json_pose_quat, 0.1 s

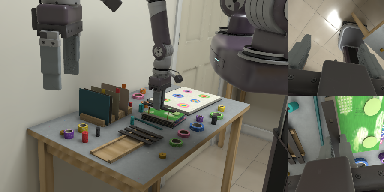R 294 -316 78, 0 0 -100, -47 -88 0, 17. L 465 338 361, 0 0 -100, 0 -100 0, 94. Base. Camera 284 873 515, 6 -95 -32, -99 -8 6
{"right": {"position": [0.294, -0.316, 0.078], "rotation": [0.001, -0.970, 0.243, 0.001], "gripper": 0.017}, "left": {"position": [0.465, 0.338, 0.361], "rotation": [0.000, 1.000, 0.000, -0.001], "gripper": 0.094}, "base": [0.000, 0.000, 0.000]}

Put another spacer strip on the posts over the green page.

{"right": {"position": [0.294, -0.318, 0.075], "rotation": [-0.002, -0.970, 0.243, 0.001], "gripper": 0.000}, "left": {"position": [0.466, 0.338, 0.361]}}
